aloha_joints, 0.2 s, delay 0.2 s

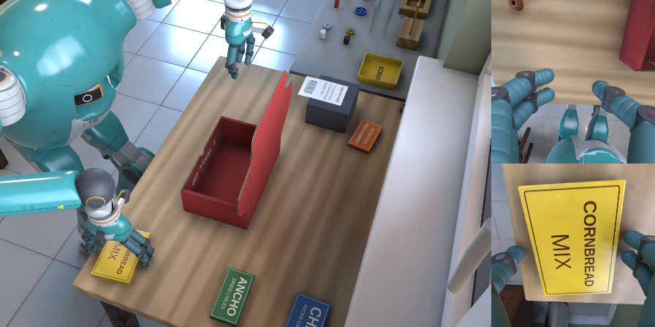R joints 127 93 -92 112 102 -82 27, 489 -317 15, 1 -1 -100, 95 31 1, 105, tips 0 -62 145, 12 61 146, -12 60 146. L joints 130 76 -64 109 -67 106 -11, 464 193 161, 0 0 -100, 20 -98 0, 40, tips 0 29 146, 12 -28 147, -12 -28 147. Torso joints 301. Base. Camera 1011 -631 1000, -34 53 -78, 84 54 0
[2.270, 1.320, -1.120, 1.899, -1.172, 1.851, -0.197, 0.32, 0.000, 0.029, 0.146, 0.012, -0.028, 0.147, -0.012, -0.028, 0.147, 2.213, 1.621, -1.603, 1.961, 1.779, -1.429, 0.478, 0.83, 0.000, -0.062, 0.145, 0.012, 0.061, 0.146, -0.012, 0.060, 0.146, 0.301, 0.000, 0.000, 0.000]

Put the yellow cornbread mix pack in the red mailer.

[2.270, 1.320, -1.121, 1.898, -1.172, 1.851, -0.197, 0.32, 0.000, 0.029, 0.146, 0.012, -0.028, 0.147, -0.012, -0.028, 0.147, 2.215, 1.619, -1.602, 1.958, 1.782, -1.435, 0.477, 0.63, 0.000, -0.049, 0.145, 0.012, 0.046, 0.146, -0.012, 0.047, 0.146, 0.301, 0.000, 0.000, 0.000]
